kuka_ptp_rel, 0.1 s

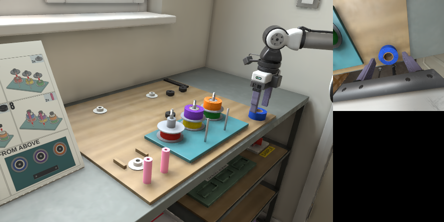R joints 103 95 -86 135 96 -89 33, 516 -192 52, 0 0 -100, -1 -100 0, 74. Torso joints 563. Base. Camera 185 676 404, 59 -70 -41, -74 -67 7

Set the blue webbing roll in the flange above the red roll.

PTP_REL {A1 -0.03, A2 -0.55, A3 -1.15, A4 0.10, A5 -1.20, A6 0.42, A7 0.07}
